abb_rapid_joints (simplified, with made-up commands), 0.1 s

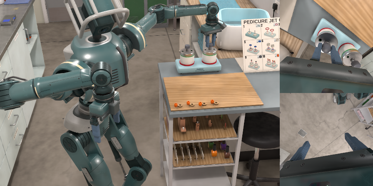R joints 14 112 10 120 -59 100 -148, 299 -376 291, 0 0 -100, 0 100 0, 110. L joints 42 95 -41 68 93 -93 117, 313 684 152, 0 0 -100, -62 -79 0, 28. Torso joints 425. Base. Camera 873 -1181 1040, -41 74 -53, 89 46 -4
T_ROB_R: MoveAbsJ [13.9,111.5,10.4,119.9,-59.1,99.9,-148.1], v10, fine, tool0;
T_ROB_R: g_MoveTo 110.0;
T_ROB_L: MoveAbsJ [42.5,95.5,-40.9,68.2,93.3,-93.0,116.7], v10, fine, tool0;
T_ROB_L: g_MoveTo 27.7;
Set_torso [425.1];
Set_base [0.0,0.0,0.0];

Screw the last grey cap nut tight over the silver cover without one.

T_ROB_R: MoveAbsJ [13.9,111.6,10.4,119.9,-59.1,99.8,-148.1], v10, fine, tool0;
T_ROB_L: MoveAbsJ [42.3,95.4,-40.8,68.2,93.3,-93.0,89.2], v10, fine, tool0;
T_ROB_L: g_MoveTo 19.4;
Set_base [-0.1,0.1,0.0];
